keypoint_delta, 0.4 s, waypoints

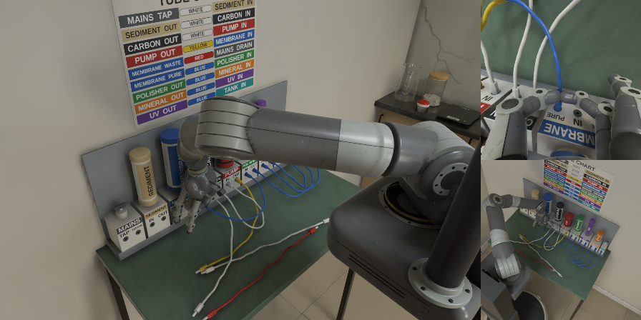R -126 778 906, 2 98 21, -65 17 -74, 0, tips 0 -12 160, 30 95 177, 0 8 160, -30 95 176. Base. Camera 1715, 0 55 84, 100 0 0

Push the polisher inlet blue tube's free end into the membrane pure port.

R501500500t500512490i500508496m500482488r500508496 B500500500
